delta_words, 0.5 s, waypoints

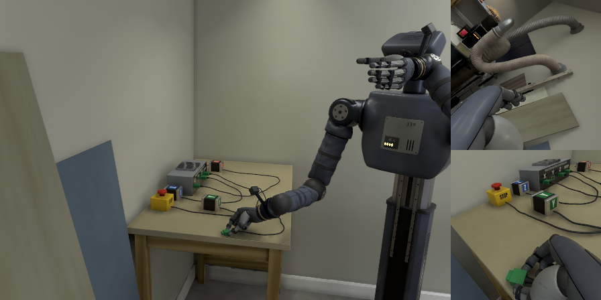R 27 601 1222, -66 72 -19, -28 0 96, 9, tips 16 29 124, 15 62 125, 7 43 69, -10 40 60, -21 40 55. L 359 7 961, -100 -2 7, 7 -14 99, 96, tips 15 12 123, 21 -106 124, 4 -106 125, -13 -107 122, -28 -104 102. Base. Camera 614, 1 24 97, 100 -2 0

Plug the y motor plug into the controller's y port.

R right 7 up 24 away 13 tipaway 0 close 9t500510498i502490497m500500496r500502496l500501497 L left 1 B500500500
